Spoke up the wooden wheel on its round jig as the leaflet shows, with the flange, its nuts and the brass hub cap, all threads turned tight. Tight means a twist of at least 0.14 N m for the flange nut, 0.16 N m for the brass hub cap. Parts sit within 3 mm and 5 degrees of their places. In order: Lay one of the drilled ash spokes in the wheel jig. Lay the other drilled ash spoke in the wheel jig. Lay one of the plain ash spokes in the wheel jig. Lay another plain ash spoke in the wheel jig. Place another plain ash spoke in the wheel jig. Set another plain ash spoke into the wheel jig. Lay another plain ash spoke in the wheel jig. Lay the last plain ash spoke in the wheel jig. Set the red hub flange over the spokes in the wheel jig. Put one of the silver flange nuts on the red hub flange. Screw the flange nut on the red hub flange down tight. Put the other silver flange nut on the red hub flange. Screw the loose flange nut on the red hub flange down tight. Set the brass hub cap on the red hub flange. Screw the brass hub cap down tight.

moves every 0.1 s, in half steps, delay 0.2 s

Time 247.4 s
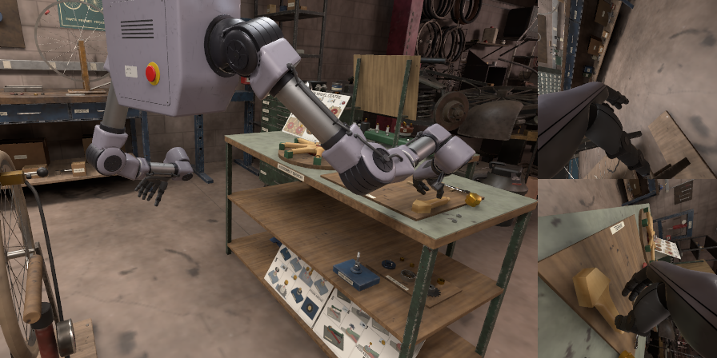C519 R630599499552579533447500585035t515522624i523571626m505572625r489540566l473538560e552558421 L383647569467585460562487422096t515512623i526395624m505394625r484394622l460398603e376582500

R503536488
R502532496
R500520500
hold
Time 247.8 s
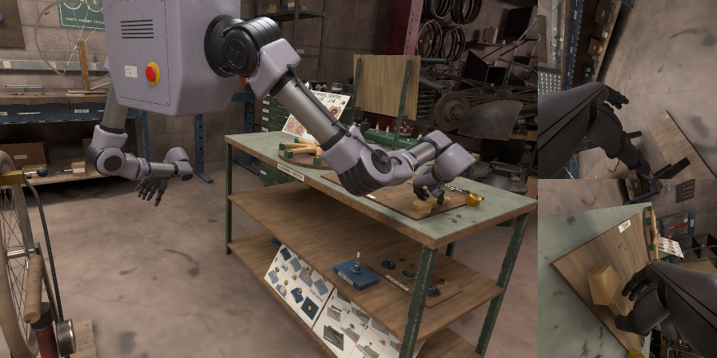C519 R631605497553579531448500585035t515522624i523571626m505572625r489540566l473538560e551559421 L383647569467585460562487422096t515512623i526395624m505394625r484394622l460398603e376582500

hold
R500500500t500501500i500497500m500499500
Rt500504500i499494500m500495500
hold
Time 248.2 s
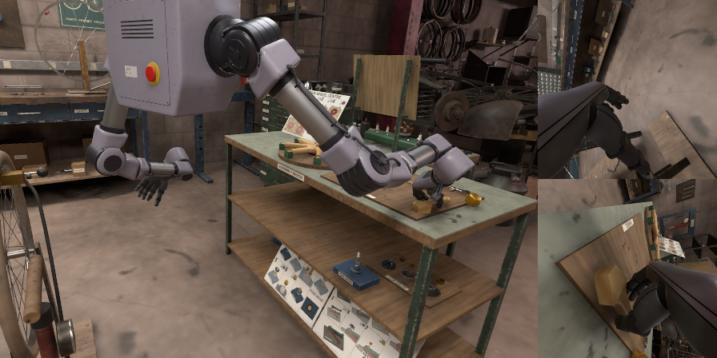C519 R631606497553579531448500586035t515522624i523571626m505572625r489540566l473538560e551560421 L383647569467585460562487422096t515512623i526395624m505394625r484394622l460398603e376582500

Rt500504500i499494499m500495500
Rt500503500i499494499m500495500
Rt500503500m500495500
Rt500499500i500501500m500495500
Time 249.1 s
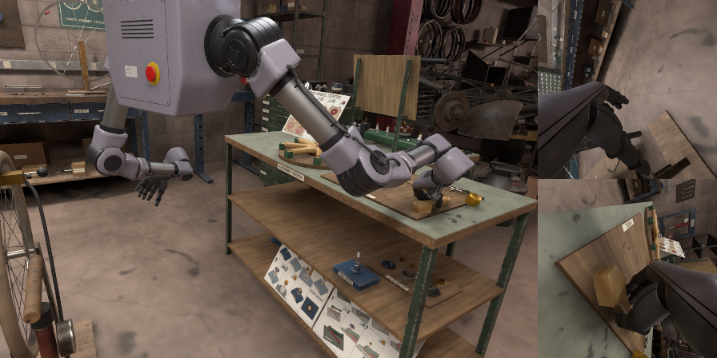C519 R631606497553579531448500586023t515525624i522564625m505563625r489540566l473538560e551560421 L383647569467585460562487422096t515512623i526395624m505394625r484394622l460398603e376582500

Ri499483494m500485493r500500497l500500498
Rl500500498
Rr500500497l500500498
R500498500r500501497l500500498
R500484500
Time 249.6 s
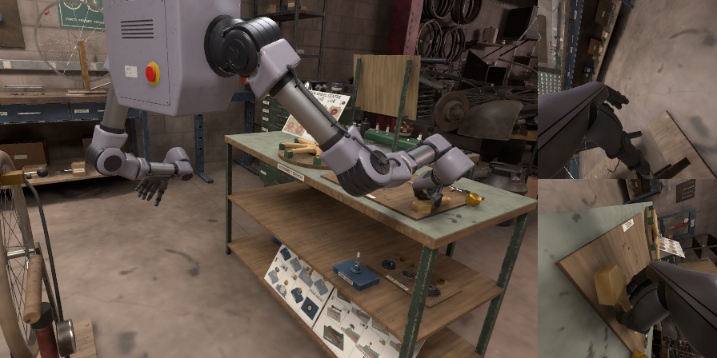C519 R631606497553579531448500586020t515528624i522563625m505562625r489540561l473538556e551560421 L383647569467585460562487422096t515512623i526395624m505394625r484394622l460398603e376582500

R500464500r500501498l500501498
R502438500
R502420500t503532487r500501498l500501498
R502412500
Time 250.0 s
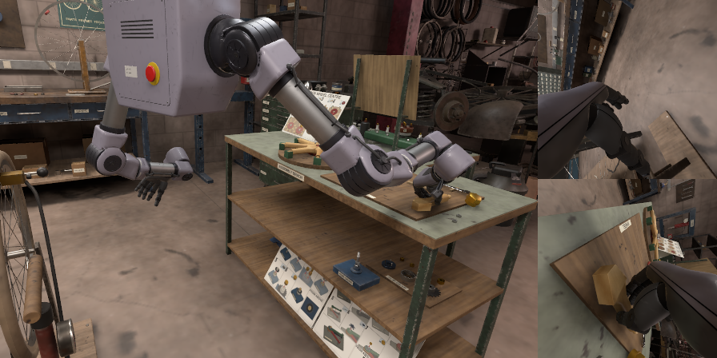C519 R630603497553579531448500586020t515528624i522563625m505562625r488541558l473538554e551559420 L383647569467585460562487422096t515512623i526395624m505394625r484394622l460398603e376582500

R500416500
R500434502r500501499l500501499
R500454502
R500478502
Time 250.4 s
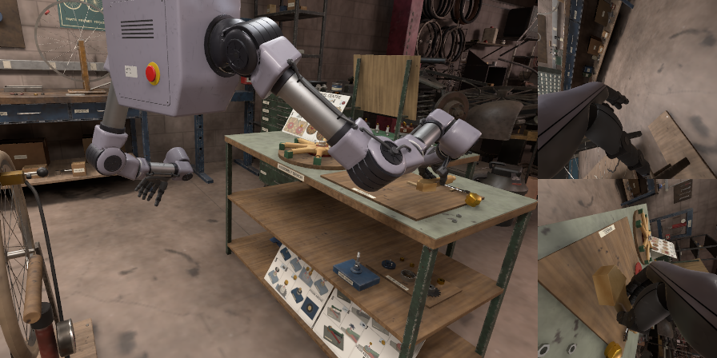C519 R631586497553579531448501586020t514528624i522563625m505562625r488542556l473539552e555553415 L383647569467585460562487422096t515512623i526395624m505394625r484394622l460398603e376582500

R500492500
hold
hold
B502502502
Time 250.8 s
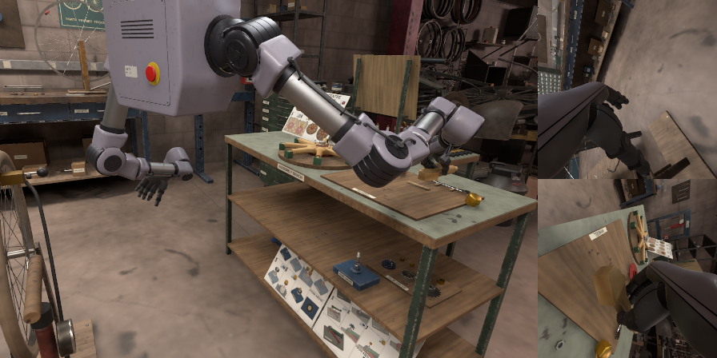C519 R631580497553579531448500586020t514528624i522563625m505562625r488543555l472540551e557551414 L383647569467585460562487422096t515512623i526395624m505394625r484394622l460398603e376582500

B508508508
B516518517
B525528526
B532536534
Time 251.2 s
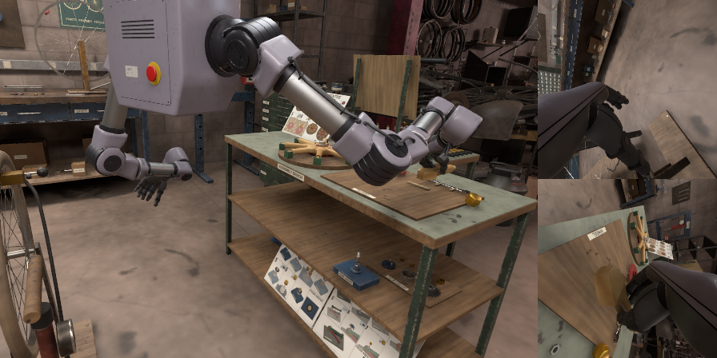C519 R630580501552579532447501585020t514528624i522563625m505562625r488543555l472540551e557551416 L381647570467585459563487423096t515512623i526395624m505394625r484394622l460398603e375582501

B538542540
B542548545
B543550547
B544550548
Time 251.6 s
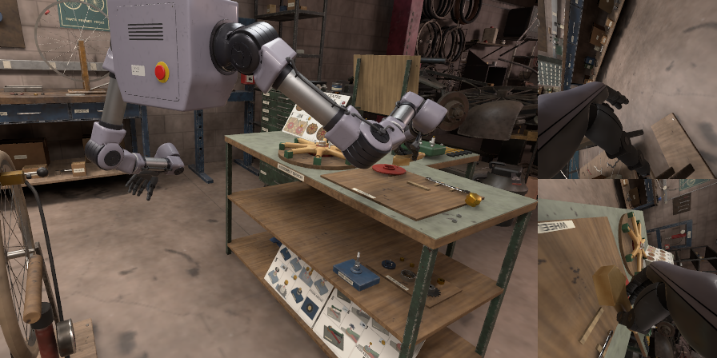C519 R621580541549579537439501579020t514528624i522563625m505562625r488543555l472540551e557551446 L367647584472585456570487430096t515512623i526395624m505394625r484394622l460398603e369582513

B543549547
B540547544
B537542540
B530534533
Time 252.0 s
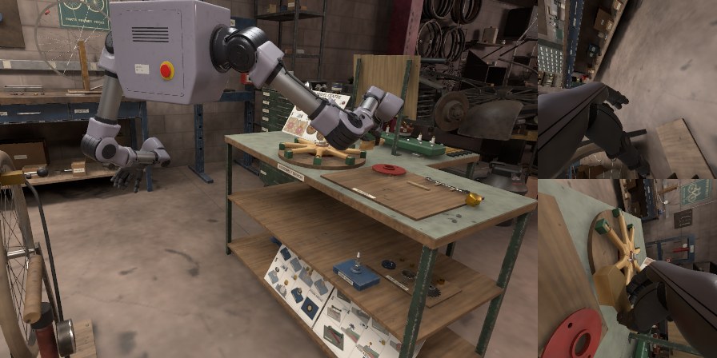C519 R603580593543579543428501570020t514528624i522563625m505562625r488543555l472540551e553551489 L345647600478585453579487440096t515512623i526395624m505394625r484394622l460398603e357582530

Rt505532487 B523526525
B516518517
hold
hold
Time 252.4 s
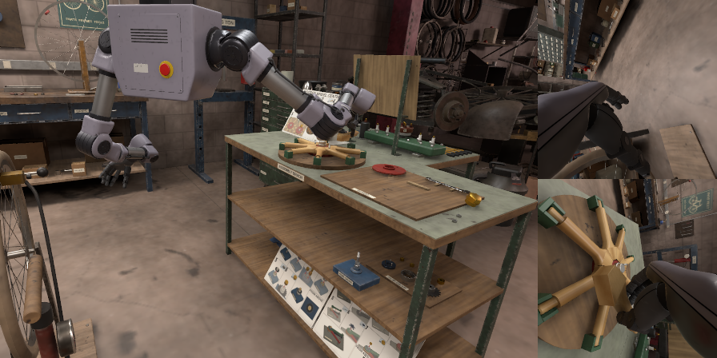C519 R587580624539579547423501563020t514528624i522563625m505562625r488543555l472540551e546551519 L330647609482585451584487448096t515512623i526395624m505394625r484394622l460398603e347582541

hold
hold
hold
hold
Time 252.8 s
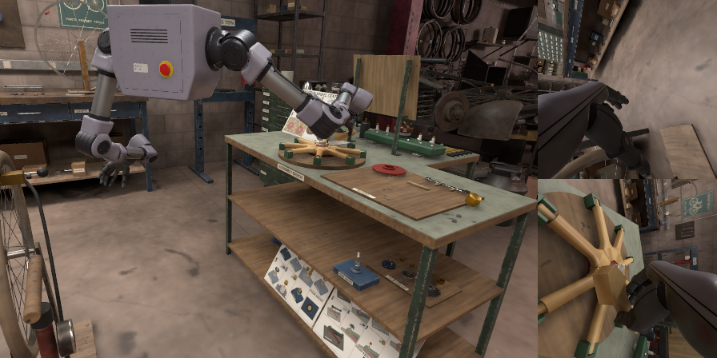C519 R586580626539579547422501563020t515528624i522563625m505562625r488543555l472540551e545551523 L329647609483585450585487448096t515512623i526395624m505394625r484394622l460398603e345582542

hold
hold
hold
hold
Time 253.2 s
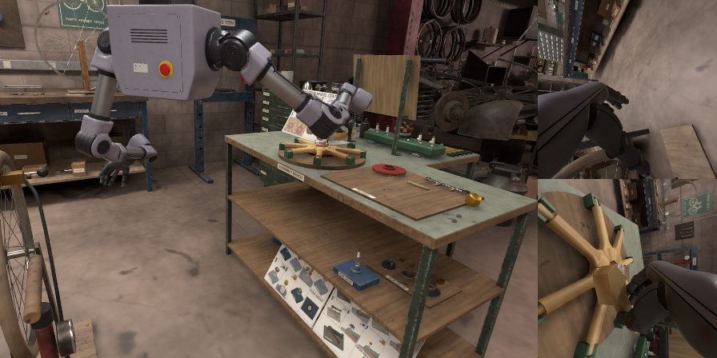C519 R586580626539579547422501563020t515528624i522563625m505562625r488543555l472540551e545551523 L329647609482585451585487448096t515512623i526395624m505394625r484394622l460398603e345582542

R500502518500504500500
R502504538500510500500
R502506568500518500500
R502508588500526500500
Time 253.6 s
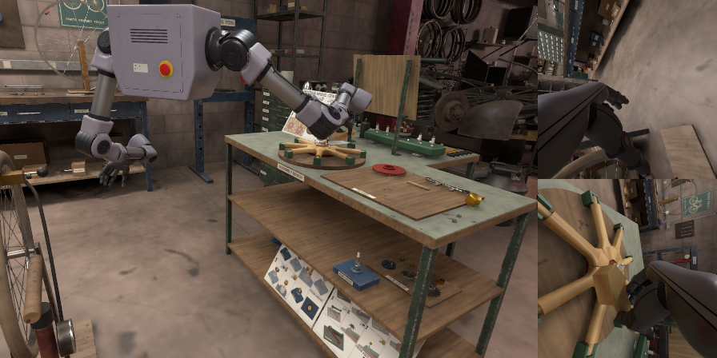C519 R586580628540579547423501564020t515528624i522563625m505562625r488543555l472540551e544551524 L329647609482585451585487448096t515512623i526395624m505394625r484394622l460398603e345582542

R501510600500532500500
R501514600500534498500
R501528593500530498500
R499540575500524498500
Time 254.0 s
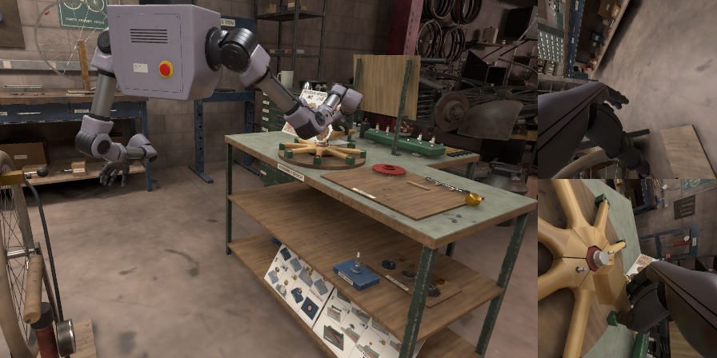C519 R587582646547579539436500577020t515528624i522563625m505562625r488543555l472540551e535557545 L329647610482585451585488448096t515512623i526395624m505394625r484394622l460398603e346582542

R499544542
R500536514
R502522500
hold
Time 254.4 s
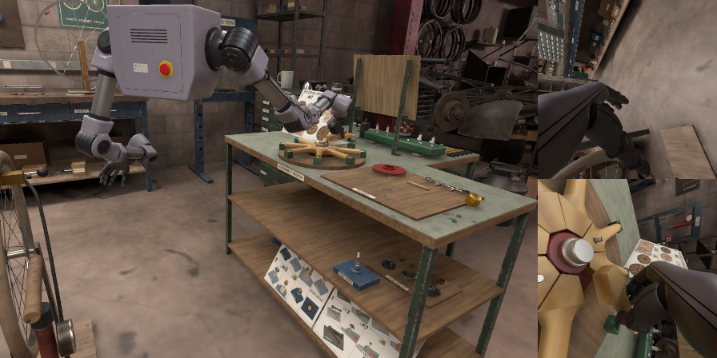C519 R587590658552579532447500585020t515528624i522563625m505562625r488543555l472540551e526556562 L328647610482585451585488448096t515512623i526395624m505394625r484394622l460398603e346582542

R500502500
hold
hold
R500500500
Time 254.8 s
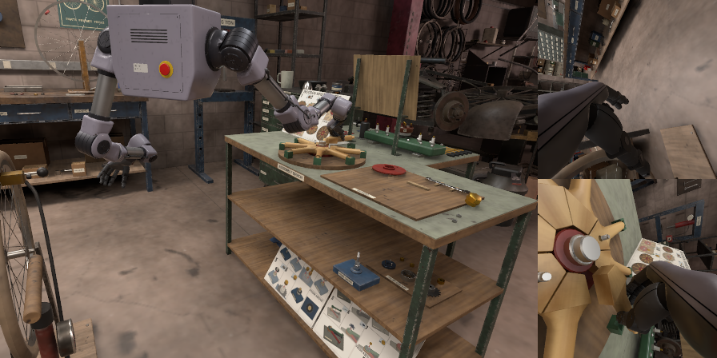C519 R588592658552579532447501585020t515528624i522563625m505562625r488543555l472540551e525556563 L329647610482585451585487448096t515512623i526395624m505394625r484394622l460398603e345582542

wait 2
R500502500
R500506502502498504500
R500510502
R502510500502498504500
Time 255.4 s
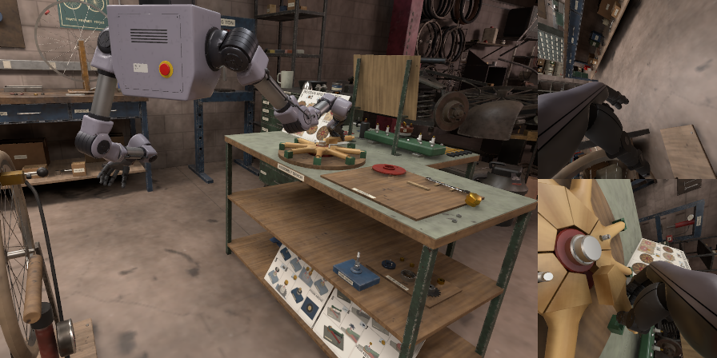C519 R588593658552579532447500585020t515528624i522563625m505562625r488543555l472540551e525557563 L329647609482585451585487448096t515512623i526395624m505394625r484394622l460398603e345582542

R500512500
R500512500
R498512498
R496510498
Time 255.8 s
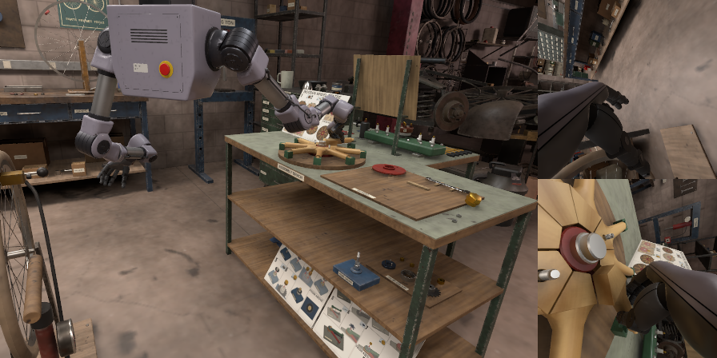C519 R588595658550580534446498584020t515528624i522563625m505562625r488543555l472540551e526556563 L329647609482585451585487448096t515512623i526395624m505394625r484394622l460398603e345582542

R496510498
R498510500
R500512500
R500512500
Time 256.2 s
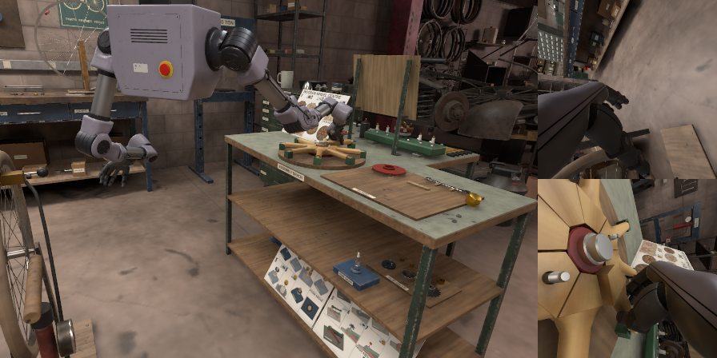C519 R587597658550580534446498584020t515528624i522563625m505562625r488543555l472540551e525557562 L329647609482585451585487448096t515512623i526395624m505394625r484394622l460398603e345582542

R500512500
R500512500
R500512500
R500510500
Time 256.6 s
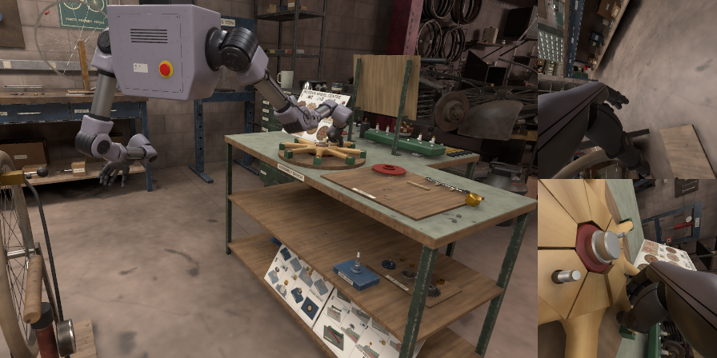C519 R587600658550580534446498584020t515528624i522563625m505562625r488543555l472540551e525557563 L329647609482585451585487448096t515512623i526395624m505394625r484394622l460398603e345582542

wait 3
R500504500
hold
hold
R500500500
